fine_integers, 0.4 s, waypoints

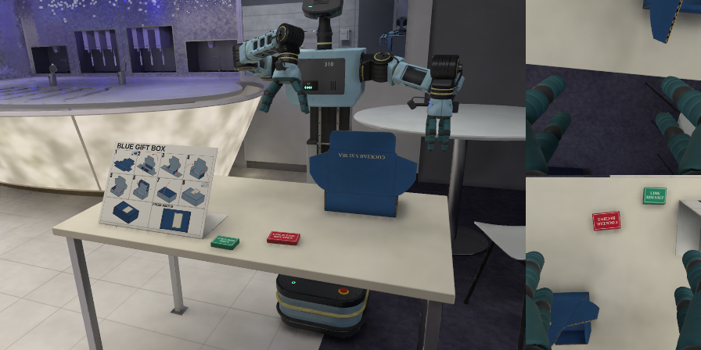R 596 2 397, 31 0 -95, 0 -100 0, 112, tips 19 -66 131, 19 66 131, -19 66 131, -19 -66 131. L 504 445 289, -1 -2 -100, -100 -9 2, 80, tips 19 48 131, 19 -48 131, -19 -48 131, -19 48 131. Base. Camera 1819 399 612, -88 -35 -32, -35 94 -4
59630,174,39750,30999,23,4942,11170,1858,-6604,13139,1857,6597,13128,-1857,6610,13128,-1857,-6604,13125,50439,44463,28889,22972,-21056,58,7950,1853,4775,13143,1857,-4795,13103,-1857,-4796,13149,-1857,4829,13126,0,0,0

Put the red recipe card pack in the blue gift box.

59673,170,39814,30998,26,4942,11132,1857,-6552,13147,1857,6548,13111,-1857,6562,13110,-1857,-6560,13105,50393,44469,28903,22905,-21142,18,7944,1853,4750,13139,1857,-4745,13096,-1857,-4834,13145,-1857,4763,13088,4535,-11742,0
